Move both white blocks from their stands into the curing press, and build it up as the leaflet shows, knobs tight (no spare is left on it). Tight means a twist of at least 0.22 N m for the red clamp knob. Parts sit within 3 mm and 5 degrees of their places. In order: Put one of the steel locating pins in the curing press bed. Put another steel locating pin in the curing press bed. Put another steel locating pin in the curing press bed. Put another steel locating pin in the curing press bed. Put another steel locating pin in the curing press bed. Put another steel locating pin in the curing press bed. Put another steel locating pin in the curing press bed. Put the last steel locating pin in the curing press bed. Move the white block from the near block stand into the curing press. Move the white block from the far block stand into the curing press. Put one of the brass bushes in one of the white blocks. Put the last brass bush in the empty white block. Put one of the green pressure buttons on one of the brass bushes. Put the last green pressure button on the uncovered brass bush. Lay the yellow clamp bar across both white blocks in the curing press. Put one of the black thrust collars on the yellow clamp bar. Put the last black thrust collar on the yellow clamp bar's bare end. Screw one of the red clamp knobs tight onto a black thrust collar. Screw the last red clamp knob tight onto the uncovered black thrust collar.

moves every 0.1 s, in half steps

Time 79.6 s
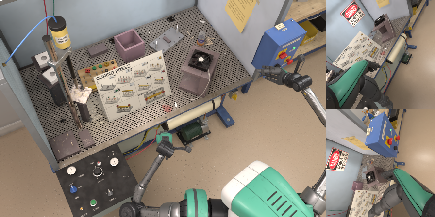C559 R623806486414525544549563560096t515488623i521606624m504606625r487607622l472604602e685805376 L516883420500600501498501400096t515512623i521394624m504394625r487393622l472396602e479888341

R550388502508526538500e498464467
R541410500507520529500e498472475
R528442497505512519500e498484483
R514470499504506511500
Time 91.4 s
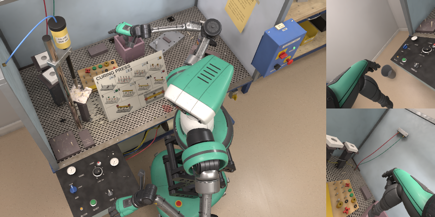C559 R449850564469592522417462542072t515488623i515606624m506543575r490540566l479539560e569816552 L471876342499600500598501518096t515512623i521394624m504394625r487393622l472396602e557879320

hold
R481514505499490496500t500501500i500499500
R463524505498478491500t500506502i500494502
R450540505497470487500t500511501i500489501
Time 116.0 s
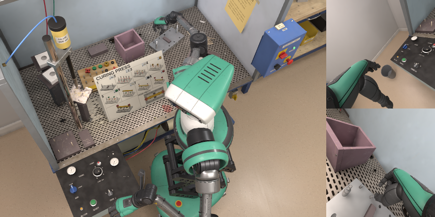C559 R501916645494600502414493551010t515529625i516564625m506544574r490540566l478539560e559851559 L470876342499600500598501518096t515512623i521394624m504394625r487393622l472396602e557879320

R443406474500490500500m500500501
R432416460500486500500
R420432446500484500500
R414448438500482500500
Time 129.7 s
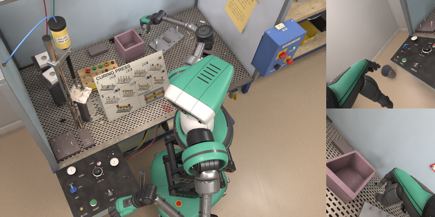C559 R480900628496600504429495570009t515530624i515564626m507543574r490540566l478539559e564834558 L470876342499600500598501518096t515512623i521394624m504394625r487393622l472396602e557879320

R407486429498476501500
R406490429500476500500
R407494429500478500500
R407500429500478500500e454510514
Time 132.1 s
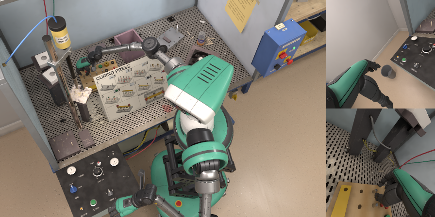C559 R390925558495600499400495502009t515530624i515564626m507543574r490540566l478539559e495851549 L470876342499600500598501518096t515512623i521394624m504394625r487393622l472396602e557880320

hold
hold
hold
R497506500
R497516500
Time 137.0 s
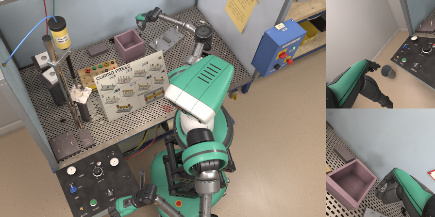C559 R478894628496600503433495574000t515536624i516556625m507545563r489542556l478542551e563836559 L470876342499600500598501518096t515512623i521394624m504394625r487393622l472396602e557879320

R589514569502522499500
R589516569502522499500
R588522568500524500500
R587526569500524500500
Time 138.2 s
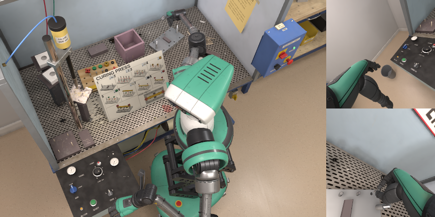C559 R522919663498600505467495594000t515536624i516556625m507545563r489542556l478542551e556851560 L470876342499600500598501518096t515512623i521394624m504394625r487393622l472396602e557879320

R508540509
R504530502500502500500
R500516500
hold
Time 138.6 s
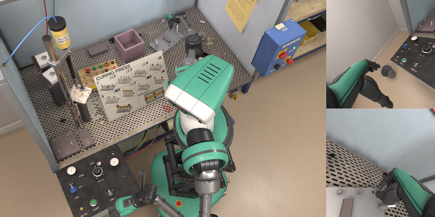C559 R523924664498600505468495595000t515536624i516556625m507545563r489542556l478542551e552855560 L470876342499600500598501518096t515512623i521394624m504394625r487393622l472396602e557879320

Rt503513496r500501500
R500500500
hold
hold
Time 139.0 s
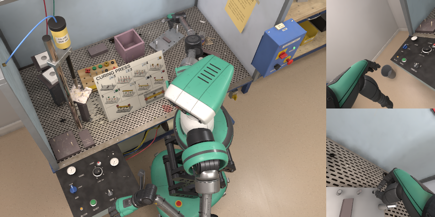C559 R523925664498600505468495595000t516536624i516556625m507545563r490543556l478542551e552855560 L470876342499600500598501518096t515512623i521394624m504394625r487393622l472396602e557879320

hold
R500504500
R499510498
R500512500
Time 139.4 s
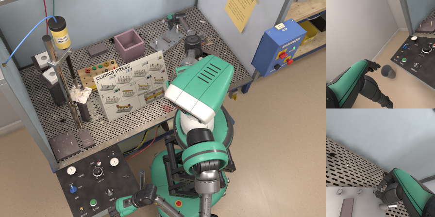C559 R523926664498600505468495595000t516536624i516556625m507545563r490543556l478542551e551856560 L470876342499600500598501518096t515512623i521394624m504394625r487393622l472396602e557879320

R501510502
R501506502
R500506500
hold
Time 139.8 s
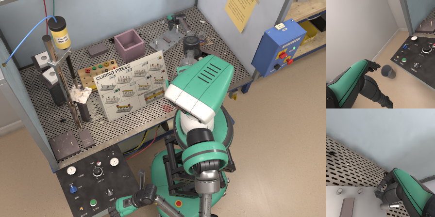C559 R523927664498600505468495595000t516536624i516556625m507545563r490543556l478542551e550857560 L470876342499600500598501518096t515512623i521394624m504394625r487393622l472396602e557879320

hold
hold
R500504500
R500510500
R500514500
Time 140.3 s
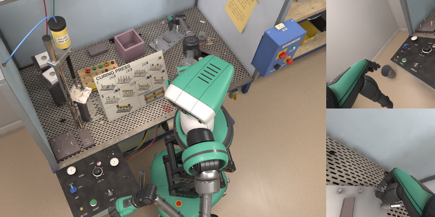C559 R523928664498600505468495595000t516536624i516556625m507545563r490543556l478542551e549858560 L470876342499600500598501518096t515512623i521394624m504394625r487393622l472396602e557879320

R499514498t501510497i502491497
Rt500503499i500497499
R500502500t500499500i500501500
hold
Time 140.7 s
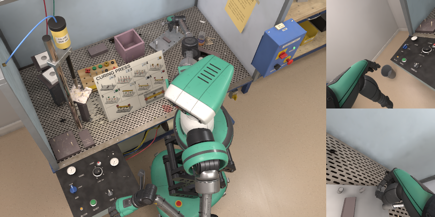C559 R523930664498600505468495595000t516536624i516557626m507545563r490543556l478542551e547859560 L470876342499600500598501518096t515512623i521394624m504394625r487393622l472396602e557879320

Rt500498500i500501500
Rt500498500i499502500
Rt500494500i499506500m500500502r500499501l500499501
Rt500496500m500499505r500500503l500500503
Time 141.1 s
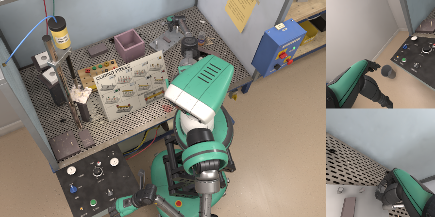C559 R523930664498600505468495595005t515532624i516560626m507545563r490543556l478541551e547859560 L470876342499600500598501518096t515512623i521394624m504394625r487393622l472396602e557879320

Rm500499504r500499504l501498505
Rm499499507r501497505l501499503
R500498500r500497504l501498504
R500490500m500500505r500498503
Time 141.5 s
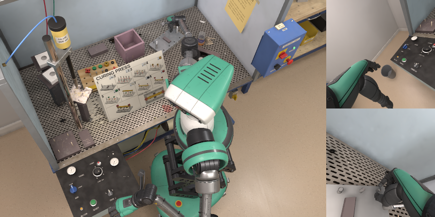C559 R523930664498600505468495595009t515530624i515564626m506543571r490540562l479540556e547859560 L470876342499600500598501518096t515512623i521394624m504394625r487393622l472396602e557879320

R500478500m500500502r500500502
R495462494500498500500m500500502r500500502l500500502
R484452487500496500500
R465442472500490500500r500501502
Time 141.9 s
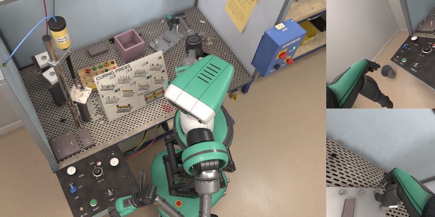C559 R522924663498600505467495594009t515530624i515564626m506543574r490539565l478539559e554854560 L470876342499600500598501518096t515512623i521394624m504394625r487393622l472396602e557879320

R444438456500484500500
R431438443500480500500
R423444436500478500500
R419450435498476501500
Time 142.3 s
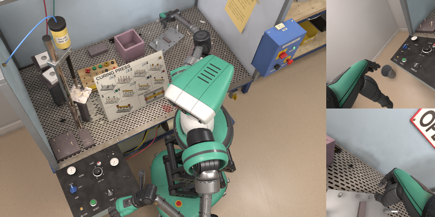C559 R509912652498600505455495589009t515530624i515564626m506543574r490540566l478539560e563844558 L470876342499600500598501518096t515512623i521394624m504394625r487393622l472396602e557879320

R417456433498476501500
R416462431498476501500
R413464431498476501500
R413466431498476501500
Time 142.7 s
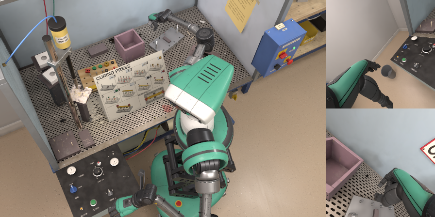C559 R494905640497600505443495582009t515530624i515564626m506543574r490540566l478539560e566838558 L470876342499600500598501518096t515512623i521394624m504394625r487393622l472396602e557879320

R413468431498476501500
R412472430498474501500
R412476430500474500500
R412478430500474500500
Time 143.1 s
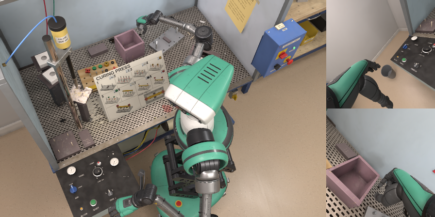C559 R477899626496600504430495571009t515530624i515564626m506543574r490540566l478539560e563836559 L470876342499600500598501518096t515512623i521394624m504394625r487393622l472396602e557879320

R414480428498476501500e472504510
R411482428498476501500e468510511
R411486428500474500500
R411488428500474500500
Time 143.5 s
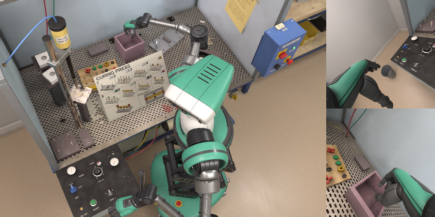C559 R456894610495600503417494556009t515530624i515564626m506543574r490540566l478539560e556837561 L470876342499600500598501518096t515512623i521394624m504394625r487393622l472396602e557879320

R411492428500474500500
R411494428498476501500
R411498428498476501500
R414504428500474500500
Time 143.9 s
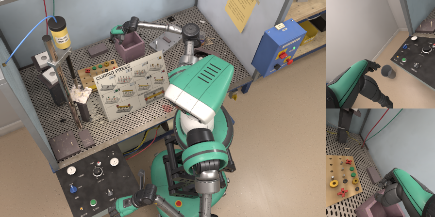C559 R439893595495600502409495540009t515530624i515564626m506543574r490540566l478539560e545837563 L470876342499600500598501518096t515512623i521394624m504394625r487393622l472396602e557879320

R414510428500474500500
R412516430500476500500
R412522430500476500500
R413530431500476500500
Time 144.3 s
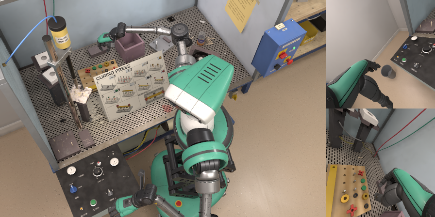C559 R421896580495600501403495524009t515530624i515564626m506543574r490540566l478539560e530839563 L470876342499600500598501518096t515512623i521394624m504394625r487393622l472396602e557879320

R417540433501476502500
R424554438500478503500
R433568446500480503500
R448578458500484500500
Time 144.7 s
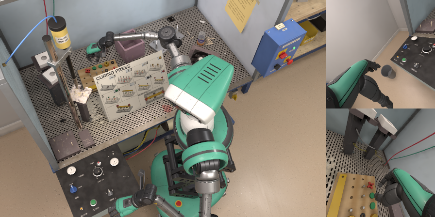C559 R407905569495600500401495510009t515530624i515564626m506543574r490540566l478539560e514842560 L470876342499600500598501518096t515512623i521394624m504394625r487393622l472396602e557879320

R461580467500490500500
R476572480501494502500
R488560492
R496544498
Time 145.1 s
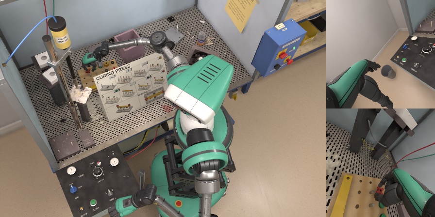C559 R399921563495600500400495502009t515530624i515564626m506543574r490540566l478539560e505846556 L470876342499600500598501518096t515512623i521394624m504394625r487393622l472396602e557879320

R499532498
R500516500
R500508500500500500500
hold
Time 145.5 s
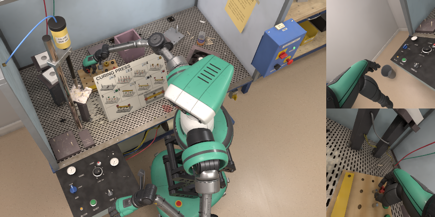C559 R399926563495600500400495502009t515530624i515564626m506543574r490540566l478539560e504848555 L470876342499600500598501518096t515512623i521394624m504394625r487393622l472396602e557879320

hold
hold
R500508500
R498516501
R498520501e488502494
